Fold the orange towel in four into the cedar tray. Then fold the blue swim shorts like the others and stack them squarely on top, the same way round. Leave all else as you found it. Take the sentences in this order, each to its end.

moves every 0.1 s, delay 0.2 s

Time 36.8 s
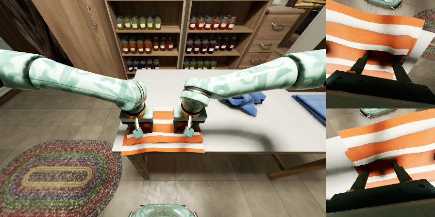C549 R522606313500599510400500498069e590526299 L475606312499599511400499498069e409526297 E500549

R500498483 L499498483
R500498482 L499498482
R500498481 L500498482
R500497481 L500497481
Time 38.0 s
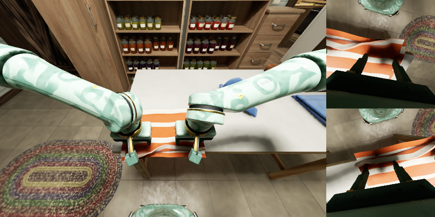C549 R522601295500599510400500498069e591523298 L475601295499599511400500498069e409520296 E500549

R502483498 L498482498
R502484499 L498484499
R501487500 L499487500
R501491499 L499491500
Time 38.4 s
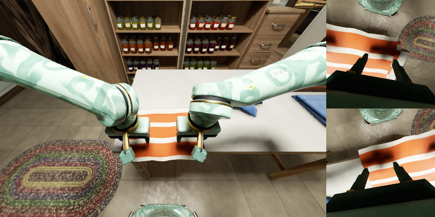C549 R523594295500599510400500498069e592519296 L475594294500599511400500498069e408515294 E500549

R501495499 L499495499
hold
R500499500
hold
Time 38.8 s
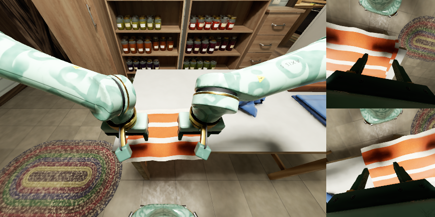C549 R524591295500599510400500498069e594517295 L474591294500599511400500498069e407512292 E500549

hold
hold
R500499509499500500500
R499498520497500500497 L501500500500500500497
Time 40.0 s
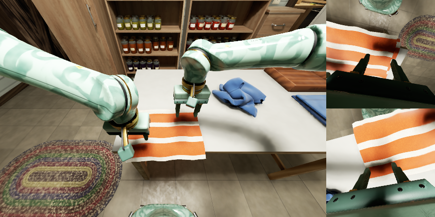C549 R522589319500600493400500498055e589519297 L475591295499599512400500498056e408512293 E500549

R474504521494500500500 L527504499e531501512
R465506519494500500495 L536506499501500500496
R464509514494500500500 L539508499502500500500
R467511508494500500500 L536510499
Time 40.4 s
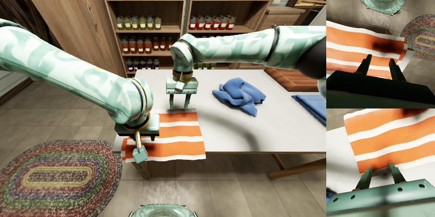C549 R513590329500598482400500498045e577521302 L484592295499599514400499498046e416511296 E500549

R475516503 L528514498502501499500
R482521501499500500500 L519518499e520516507
R489521500 L512516500501500499500e512517506
R493515499500500500500 L507513500e507511504
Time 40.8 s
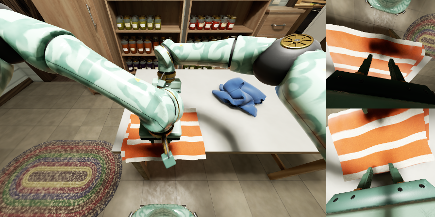C549 R501596333501597475400500498045e560527305 L497597295499599516400499499046e433513300 E500549

R497508499 L503507499501500499500e503506502
R499502500 Le501501500
hold
hold
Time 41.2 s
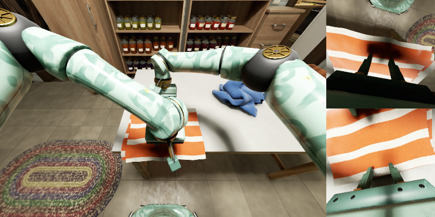C549 R499602333501597474400500498045e556532305 L500602295499599517400499498046e437518302 E500549

R500503499 L500503500
R500506499 L500506500
R499507499 L499507500
R499506499 L499507499
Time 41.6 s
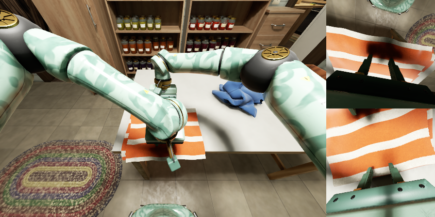C549 R499603333501597475400500498045e556532305 L500603296500599517400500498046e437519302 E500549

hold
R500501499
hold
hold
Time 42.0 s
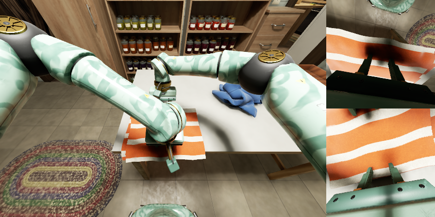C549 R498605333501597475400500498045e555534305 L499605295500599517400500499046e437521302 E500549

L500500500
hold
R500501499 L500501500
R500502499 L500502499
R500503500 L500502499
R500503500 L500502499
R500503499 L500503499
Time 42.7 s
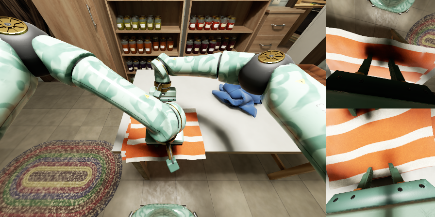C549 R498605332501597475400500498045e555534305 L499606296500599517400500499046e437521303 E500549

R500503499
L500502500
R500502500
hold
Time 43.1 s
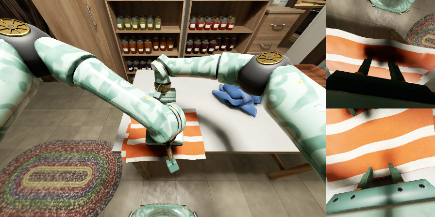C549 R498607333501597475400500498045e555535305 L499607296500598517400500499046e437522303 E500549

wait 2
R500502500500500500493 L500502499500500500492
R500503500
hold
R500502499 L500502500
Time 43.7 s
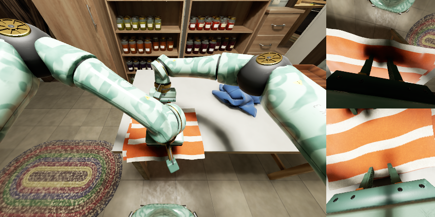C549 R498607333501597475400500498039e555535306 L499607296499598518400500499039e437522303 E500549

R500502499500500500494 L500502500500500500495
hold
R500503500499500500493 L500502500500500500492
hold
R500503500500500500493 L500502500500500500494
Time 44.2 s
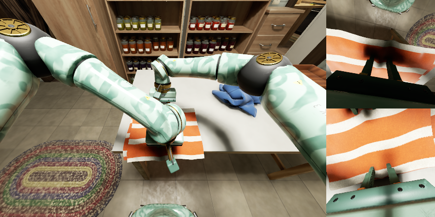C549 R498607333500597475400500498034e555535306 L499607296499598518400500499035e438522303 E500549

hold
R501503500500500500493 L500502500500500500492
hold
R500503500500501500492 L500503500499500500494
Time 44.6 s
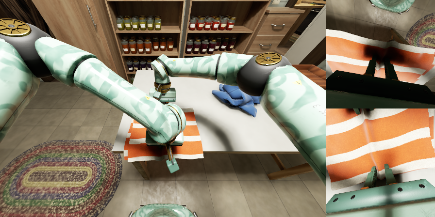C549 R498607333500597474400500498023e555535306 L499607296499598518400500499023e438522303 E500549

hold
R501503500500500500493 L500502500500500500495
R501503500
R500503500500500500495
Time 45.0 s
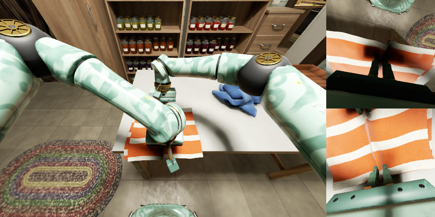C549 R498606333500597474400500499013e555535306 L499607296499599517400500499012e437522303 E500549

R500503500501500500495
R500503500501500500495
hold
hold
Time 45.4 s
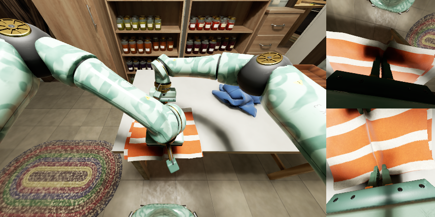C549 R498606333500597474400500498009e555535306 L499607296499598518400500499006e438522303 E500549

hold
hold
hold
hold
hold
L500503500
hold
L500502500
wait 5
L500503500
hold
hold
L500502500
hold
hold
hold
hold
L500503500
hold
L500502500
hold
hold
hold
L500503500
hold
hold
L500502500
hold
hold
hold
L500503500
hold
hold
L500502500
hold
hold
hold
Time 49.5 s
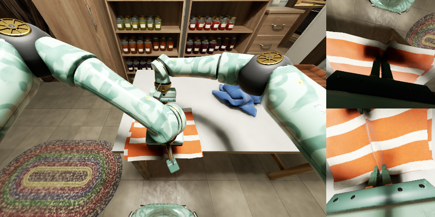C549 R498606333500597474400500498009e555535306 L499607296499598518400500499006e438522303 E500549

L500503500
hold
hold
L500502500
hold
hold
hold
L500503500
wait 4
R500498501 L500497500
R500492501 L500492501
R500484502 L500484502500500500490
R500477502 L500478503
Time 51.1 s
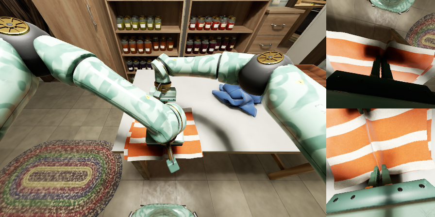C549 R498605333500597474400500498009e555535305 L499606296499598518400500499006e438521303 E500549

R500475502 L499475503
R500475503 L500476503
R500478502 L500478503
R500481502 L500481502
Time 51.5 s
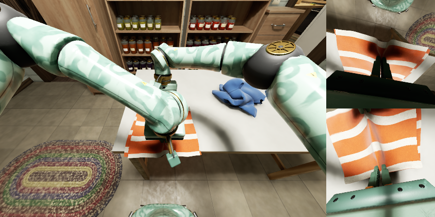C549 R498597334500597475400500498008e555530305 L499597297499598518400500499004e436515301 E500549

R500485501 L500485501
R500489501 L500490501
L500495501
R500498500 L500498500
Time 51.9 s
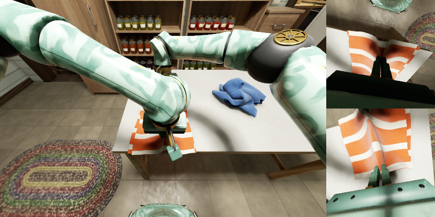C549 R498589335500597475400500498008e555525304 L499590298500598518400500499004e434510299 E500549

hold
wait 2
R500494500 L500494500
R500487501 L500487500
R500478502 L500479502
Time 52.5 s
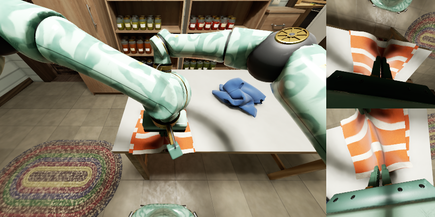C549 R498588335500597474400500498008e554525304 L499589298499598518400500499004e434509298 E500549

R500474503 L500474503
R500472505499500500500 L500472505
R500473507 L500473507e493490494
R500473508500502500500 L499474509499501500500
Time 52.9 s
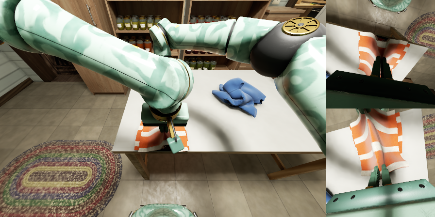C549 R499581336500597475400500498008e553520303 L499581299500598518400500499004e432504296 E500549

R501474510500504500500 L498474510499504500500
R503478510500506500500e489489494 L497474512500507500500
R503487506501505500500e494491497 L495475513501510500500
R501496502e498496499 L496484509
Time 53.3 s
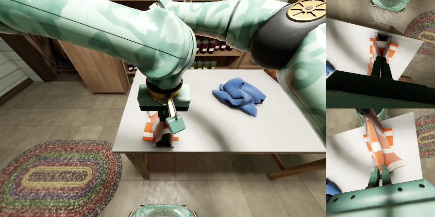C549 R499569339500597474400500501008e549516301 L499570303500599517400500501004e429500293 E500549

L498494504500503500500
hold
hold
L500500499
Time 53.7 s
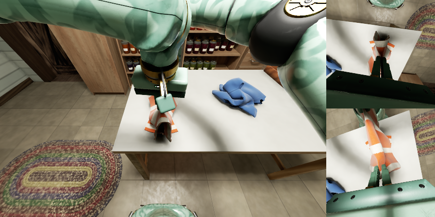C549 R499567342499597475400500505008e547514300 L497563307502599517401500510004e426500292 E500549

hold
hold
hold
hold
